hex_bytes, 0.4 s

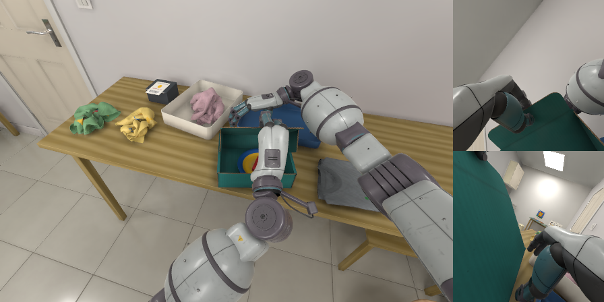R 75 543 653, -41 90 -12, -91 -41 -2, 90, tips 21 3 153, 30 113 155, 6 113 154. L 114 383 456, 2 34 94, 0 94 -34, 0, tips 21 -49 152, 30 -67 155, 6 -69 153. Base. Head -5 46. Camera 1436, 0 72 70, 100 0 0

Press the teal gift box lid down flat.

8008008008008008003E08008008008008008008008008007FE764881B317FA809FFF800800800800800800800800800800800800800800
